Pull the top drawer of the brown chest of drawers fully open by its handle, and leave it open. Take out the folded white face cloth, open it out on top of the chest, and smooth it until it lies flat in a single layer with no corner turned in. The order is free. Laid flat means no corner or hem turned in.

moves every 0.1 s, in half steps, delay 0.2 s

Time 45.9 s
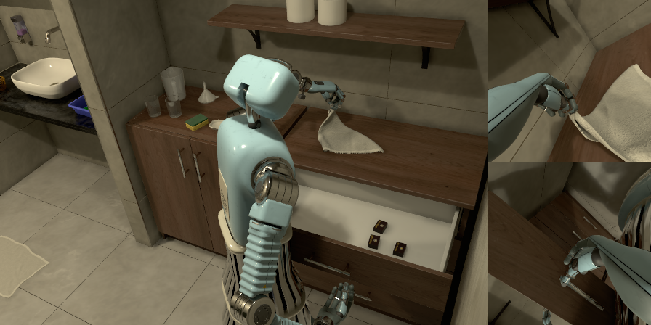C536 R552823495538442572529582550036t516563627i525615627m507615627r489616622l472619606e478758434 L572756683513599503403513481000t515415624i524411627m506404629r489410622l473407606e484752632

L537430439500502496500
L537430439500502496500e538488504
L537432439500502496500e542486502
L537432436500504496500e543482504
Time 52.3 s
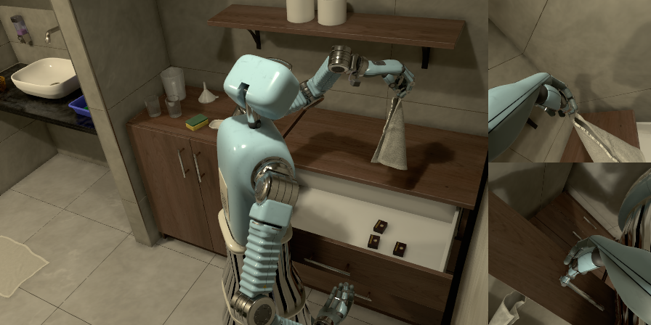C536 R552823495538442572529582550036t516563627i525615627m507615627r489616622l472619606e478758434 L607692584524597503403524489000t515415624i524411627m506404629r489410622l473407606e537710628

hold
hold
hold
hold
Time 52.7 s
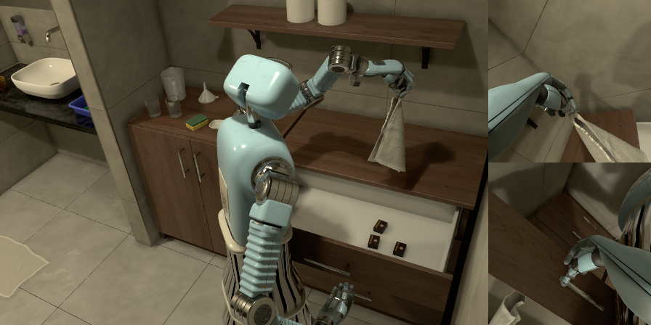C536 R552823495538442572529582550036t516563627i525615627m507615627r489616622l472619606e478758434 L607692584524597503403524489000t515415624i524411627m506404629r489410622l473407606e537710628

hold
hold
hold
hold
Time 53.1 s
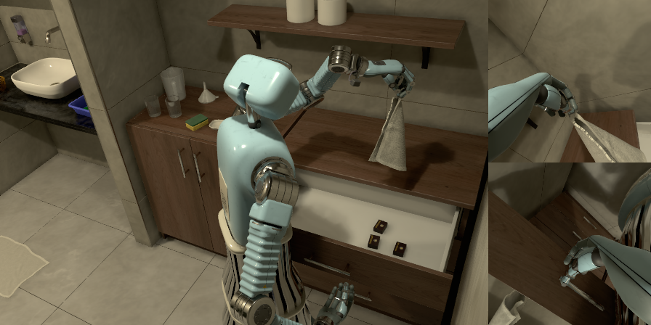C536 R552823495538442572529582550036t516563627i525615627m507615627r489616622l472619606e478758434 L607692584524597503403524489000t515415624i524411627m506404629r489410622l473407606e537710628

hold
hold
hold
hold
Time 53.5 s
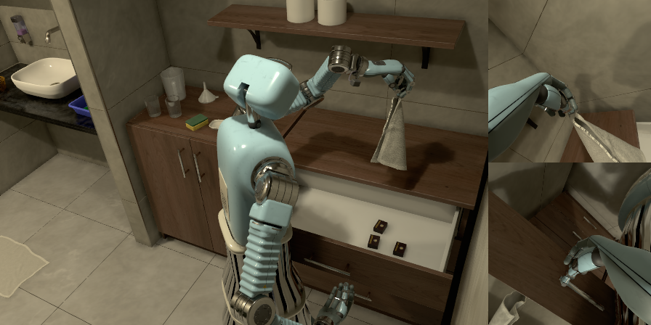C536 R552823495538442572529582550036t516563627i525615627m507615627r489616622l472619606e478758434 L607692584524597503403524489000t515415624i524411627m506404629r489410622l473407606e537710628

hold
hold
hold
hold
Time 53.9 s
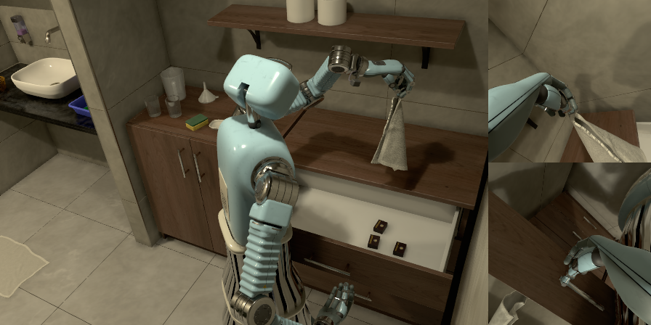C536 R552823495538442572529582550036t516563627i525615627m507615627r489616622l472619606e478758434 L607692584524597503403524489000t515415624i524411627m506404629r489410622l473407606e537710628

hold
hold
hold
hold
